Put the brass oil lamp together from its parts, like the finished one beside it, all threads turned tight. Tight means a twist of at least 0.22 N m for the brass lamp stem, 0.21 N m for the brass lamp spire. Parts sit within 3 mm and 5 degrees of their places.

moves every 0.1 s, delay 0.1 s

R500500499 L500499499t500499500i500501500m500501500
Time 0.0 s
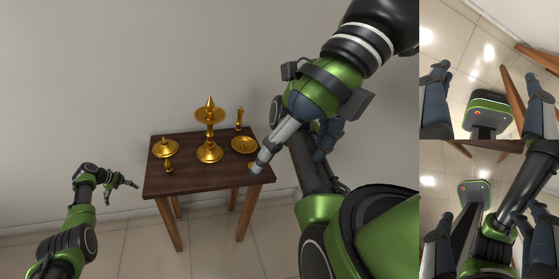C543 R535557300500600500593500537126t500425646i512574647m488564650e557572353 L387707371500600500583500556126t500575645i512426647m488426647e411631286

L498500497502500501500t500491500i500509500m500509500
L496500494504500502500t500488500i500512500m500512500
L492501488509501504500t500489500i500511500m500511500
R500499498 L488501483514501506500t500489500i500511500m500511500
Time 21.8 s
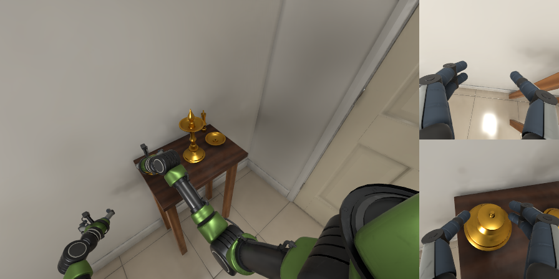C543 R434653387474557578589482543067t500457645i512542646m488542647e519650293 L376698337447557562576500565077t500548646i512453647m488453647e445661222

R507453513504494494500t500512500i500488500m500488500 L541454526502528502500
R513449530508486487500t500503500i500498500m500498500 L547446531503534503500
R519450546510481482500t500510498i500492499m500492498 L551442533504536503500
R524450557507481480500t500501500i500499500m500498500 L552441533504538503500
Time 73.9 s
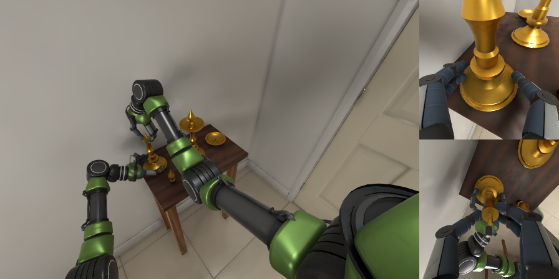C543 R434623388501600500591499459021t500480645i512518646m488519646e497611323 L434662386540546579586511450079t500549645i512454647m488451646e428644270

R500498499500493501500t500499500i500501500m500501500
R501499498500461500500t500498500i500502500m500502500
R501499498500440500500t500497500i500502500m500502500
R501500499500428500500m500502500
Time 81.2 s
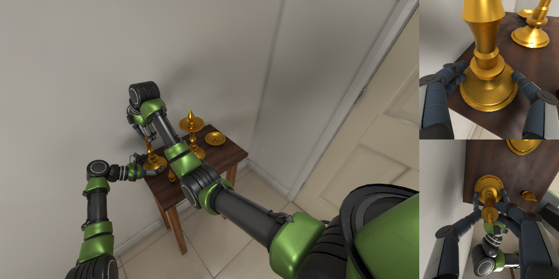C543 R434623388500600500583500444020t500480645i512518646m488518646e497613322 L434662386540546579586511450079t500549645i512454647m488451646e428644270

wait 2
Rt500508497i500493498m500492497
Rt500503499i500498499m500497499
Rt500499500i500501500m500501500
Rt500498500i500502500m500502500
Rt500497500i500503500m500503500
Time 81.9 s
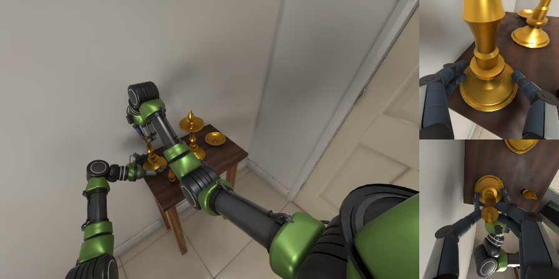C543 R434623388500600500582500443023t500479645i512520646m488520647e497613322 L434662385540546579586511450079t500549645i512454647m488451646e428644270

hold
Rt500499500
Ri500501500
R501500500500499500500
R501500500500492500500t500499500i500501500m500502500 L501504499
R501500499500482500500i500501500
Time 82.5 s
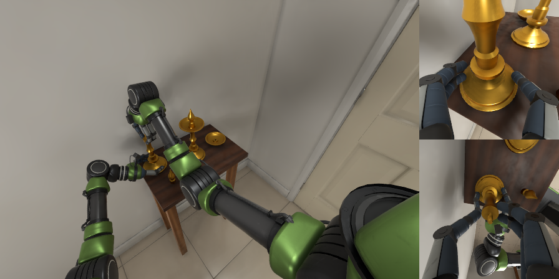C543 R434623388500600500582500443028t500477645i512522646m488522647e497613322 L434662386540546579586511450079t500549645i512454647m488451646e428644270

R501500499500467500500i500501500
R501500499500455500500
R501499500500447500500t500499501
R501499499500444500500
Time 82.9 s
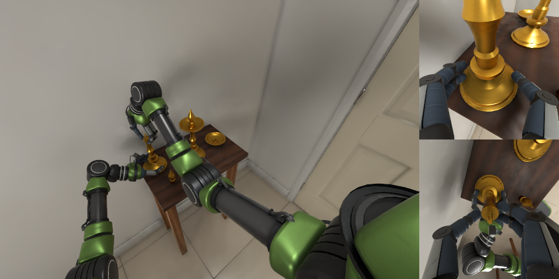C543 R434623388500600500596500474030t500476645i512523647m488524647e498610325 L434662386540546579586511450079t500549645i512454647m488451646e428644270

R501499499500450501500
R501499499500460501500t500504500i500496500m500496500
R500499499500474501500t500513500i500488500m500488500
R500499500500488500500m500488500
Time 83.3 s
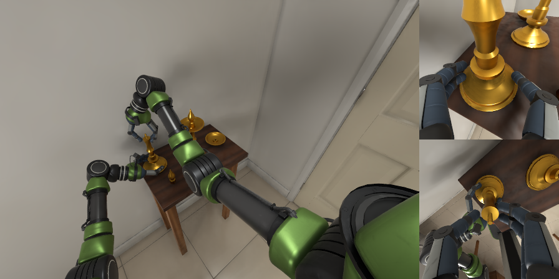C543 R434623387500600500597500525027t500477646i512522647m488522647e498603329 L434662386540546579586511450079t500549645i512454647m488451646e428644270

R500500500499503500500t500505497i500497498m500497498
R501500500499517500500t500512493i500491495m500491495
R501500500500533500500t500520489i500484492m500485492
R501499500500545500500t500521490i500483493m500484493
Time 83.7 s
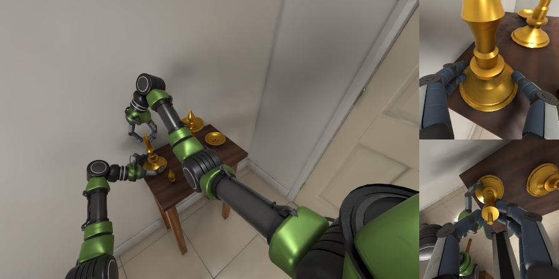C543 R434623387500600500597500522021t500481645i512519646m488519646e498605328 L434662386540546579586511450079t500549645i512454647m488451646e428644270

R501498500501554500500t500522490i500482493m500482493 L501504498
R501498500501556501500
R501498500501550501500t500523489i500481493m500482493
R501498500501540501500
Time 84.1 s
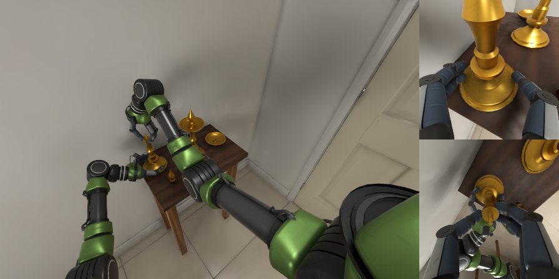C543 R434623388501600500595499469020t500482644i512519646m488518646e498612324 L434662386540546579586511450079t500549645i512454647m488451646e428644270

R501498500500526501500
hold
R501498499500506500500
hold
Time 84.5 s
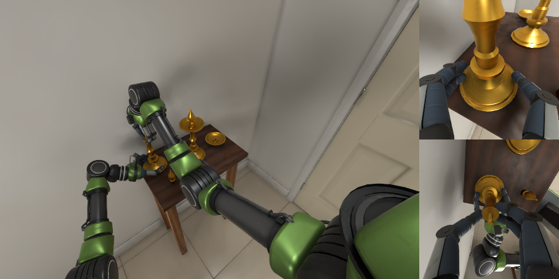C543 R434623388500600500582500443019t500482644i512519646m488518646e497613322 L434662385540546579586511450079t500549645i512454647m488451646e428644270

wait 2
Rt500517493i500486495m500486495
Rt500506498i500495499m500495499
Rt500499500i500501500m500501500
Rt500498500i500502500m500502500
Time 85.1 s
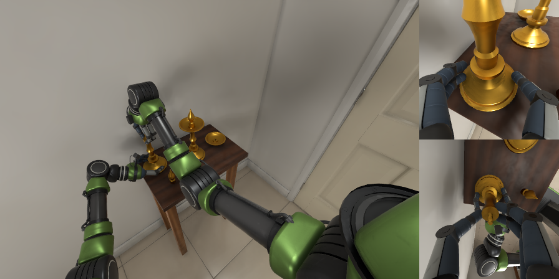C543 R434623388500600500582500442022t500480645i512520646m488519646e497613322 L434662385540546579586511450079t500549645i512454647m488451646e428644270

Rt500498500i500503500m500503500
hold
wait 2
R501500500500498500500
R501500500500490500500
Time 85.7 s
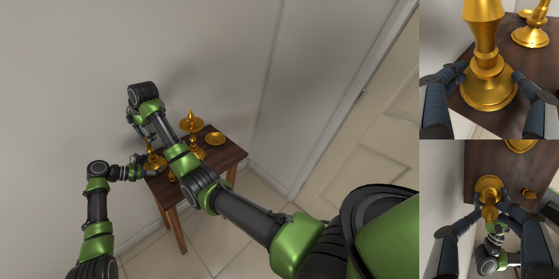C543 R434623388500600500582500442027t500478645i512522646m488522646e497613322 L434662386540546579586511450079t500549645i512454647m488451646e428644270

R501500499500479500500t500499500
R501500499500460500500t500498500i500501500m500501500
R501500499500445500500m500502500
R501499500500444501500t500498500
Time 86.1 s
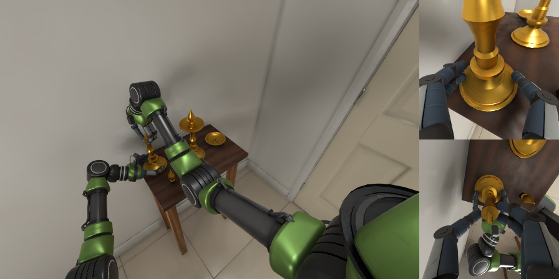C543 R434623387501600500593499465028t500477645i512523646m488522646e498611324 L434662386540546579586511450079t500549645i512454647m488451646e428644270

R500498499500452501500t500503500i500496500m500496500
R501499499500470501500t500511500i500488500m500489500
R501499499500486501500m500489500
R501500499500504501500t500502499i500498499m500498499
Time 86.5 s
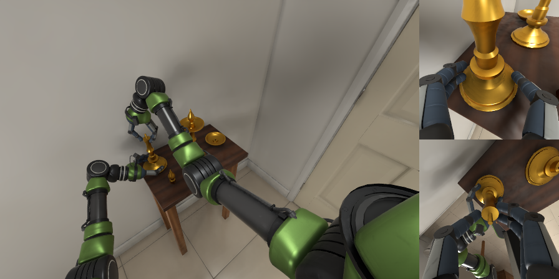C543 R434623387500600500599500512022t500480646i512519647m488519647e498606328 L434662386540546579586511450079t500549645i512454647m488451646e428644270

R500500500500519500500t500511494i500491495m500492496
R500501500500540500500t500521489i500484492m500485493
R500500500500555500500t500523489i500482493m500483493
R501499500500557501500t500523490i500481493m500482493
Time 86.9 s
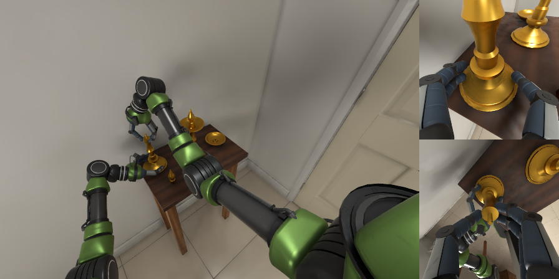C543 R434623387501600500600499490019t500481644i512518646m488518646e498610325 L434662386540546579586511450079t500549645i512454647m488451646e428644270

R501498500500548501500
R501498500501531501500
hold
hold
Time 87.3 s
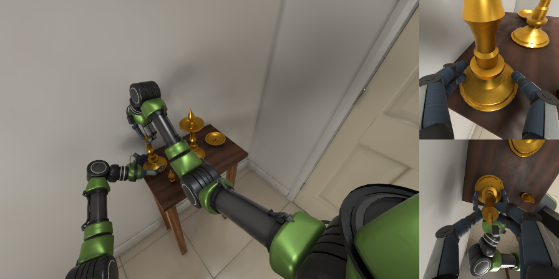C543 R434623388500600500584500446019t500481644i512518646m488518646e497613322 L434662386540546579586511450079t500549645i512454647m488451646e428644270

R501498499500503500500
hold
hold
Rt500517493i500486495m500486495
Rt500506498i500495499m500495499
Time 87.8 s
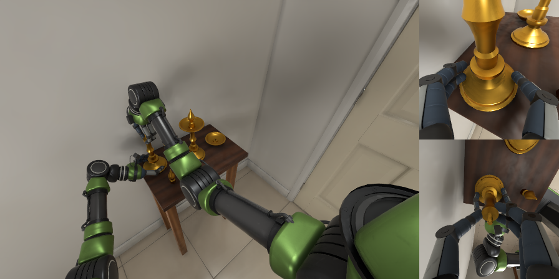C543 R434623388500600500582500443020t500481644i512518646m488518646e497613322 L434662385540546579586511450079t500549645i512454647m488451646e428644270

Rt500499500i500501500m500501500
Rt500498500i500502500m500502500
Rt500497500i500503500m500503500
Rt500497500i500504500m500504500
Rt500492500i500510500m500508500
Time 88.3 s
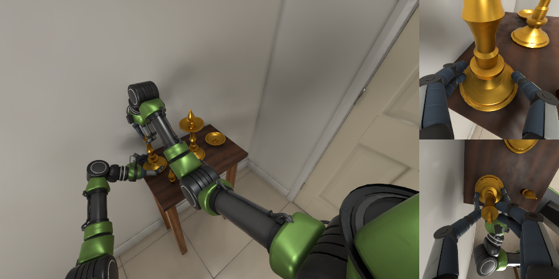C543 R434623388500600500582500443027t500477645i512522647m488522647e497613322 L434662386540546579586511450079t500549645i512454647m488451646e428644270

Ri500508500m500507500
Rt500495501
Rm500503500
hold
hold
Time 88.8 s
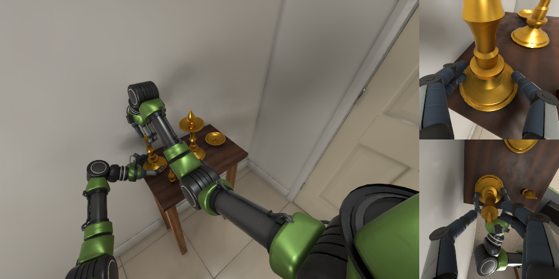C543 R434623388500600500582500442042t500470646i512529647m488529647e497613322 L434662386540546579586511450079t500549645i512454647m488451646e428644270

R501499500t500496500i500504500m500504500
R501494500t500488500i500512500m500512500
R501486500t500480500i500520500m500520500
R500476500t500475500i500525500m500525500
R501467500501499500500t500476500i500527500m500527500
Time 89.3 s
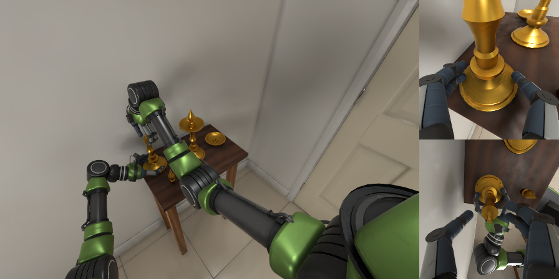C543 R434621388500600500582500442071t500455646i512544647m488544647e496611323 L434662386540546579586511450079t500549645i512454647m488451646e428644270

R506459506502494499500t500474500i500525500m500525500
R514454514504486497500t500482499
R524457527508476496500i500508499m500509499
R533465539512468495500
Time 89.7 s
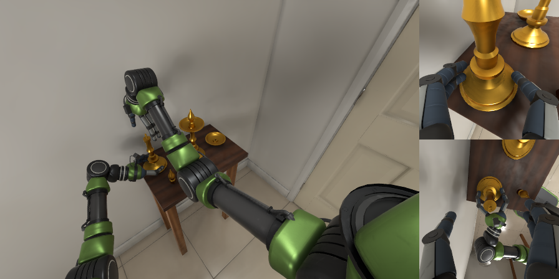C543 R436609390501600502586500449126t500426646i512573647m488572647e495603327 L434662386540546579586511450079t500549645i512454647m488451646e428644270

R539475548515464496500
R542483553516464497500
R545490553517468498500
R547497552517473498500
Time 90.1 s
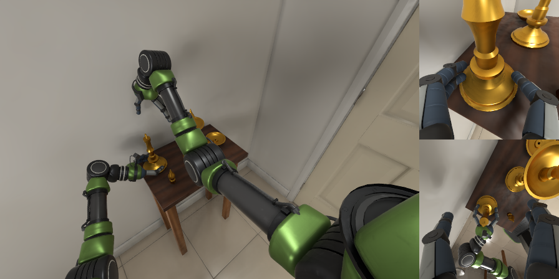C543 R447601405502598518599501484126t500425645i512574647m488574647e503598335 L434662386540546579586511450079t500549645i512454647m488451646e428644270

R550503549516479499500
R552510546514485500500
R555517542513490501500
R556523538512493503500
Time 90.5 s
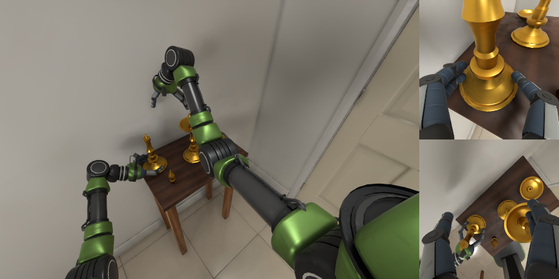C543 R462602421497594534600501506126t500425645i512574647m488574647e513600340 L434662386540546579586511450079t500549645i512454647m488451646e428644270

R556528534511495505500
R556533530511496508500
R555536526512497510500
R554538522513498511500
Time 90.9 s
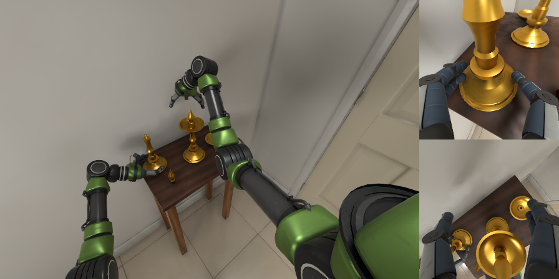C543 R479610432489589545599506513126t500425645i512574647m488574647e526610340 L434662385540546579586511450079t500549645i512454647m488451646e428644270

R552539517515498511500
R551541512516499510500
R547543506519500508500
R544546501522501505500
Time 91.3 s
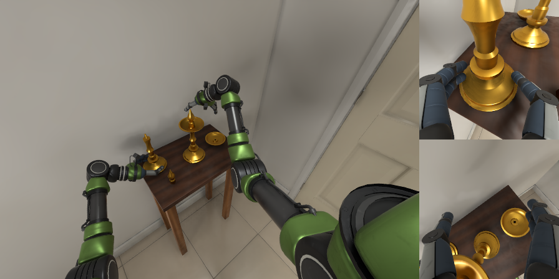C543 R494623438478579557597515516126t500425645i512574647m488574647e538625333 L434662385540546579586511450079t500549645i512454647m488451646e428644270

R537549493525501500500
R530551487526501494500
R522550481526501488500
R514547478524501484500
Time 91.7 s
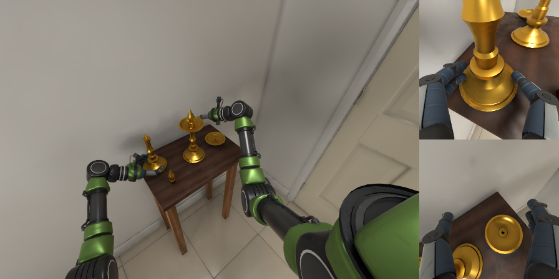C543 R506637437478562576598511519126t500425645i512574647m488574647e544641317 L434662385540546579586511450079t500549645i512454647m488451646e428644270

R508540480519501486500
R503533485513500490500
R501523492 L500504499
R500517496
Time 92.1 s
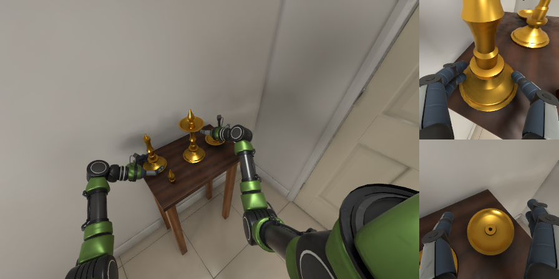C542 R510649432488548587598493518126t500425645i512574647m488574647e543649305 L434661387541546579585511449079t500549645i512454647m488451646e426643271

hold
R500505499
hold
hold
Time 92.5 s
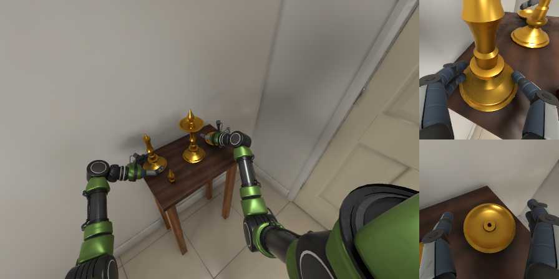C542 R510652432488547588598492518126t500425645i512574647m488574647e543649304 L434661387541546579585511449079t500549645i512454647m488451646e426643272

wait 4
R499500500
hold
hold
hold
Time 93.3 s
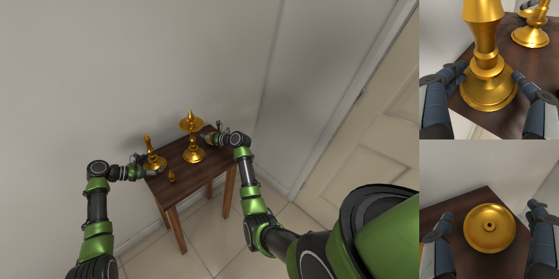C542 R509652432488547588598492518126t500425645i512574647m488574647e543649304 L434661387541546579585511449079t500549645i512454647m488451646e426643272

hold
R500504500
R501509500
R501515500
R501518500
R500518500
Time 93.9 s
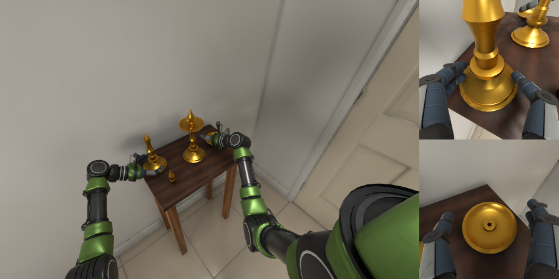C542 R510655432488547588598492518126t500425645i512574647m488574647e544650303 L434661387541546579585511449079t500549645i512454647m488451646e426643272

R500516500t500505500i500496500m500496500
R500512499i500495500m500495500
R500509499t500505500i500495500
Rt500503501i500498501
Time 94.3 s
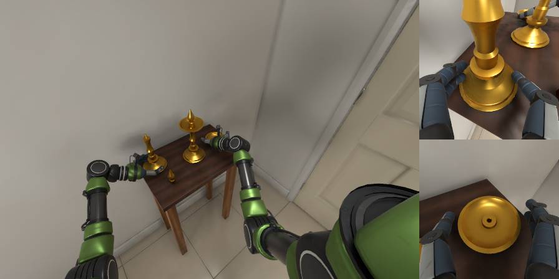C542 R510660433488547588598492518122t500430645i512569647m488569647e544650303 L434661387541546579585511449079t500549645i512454647m488451646e426643272

Rt500507502i500495501m500495501
Rt500500499i500500499m500499500
Rt500502499i500498499m500497500
Rt500497499i500492499m500490499
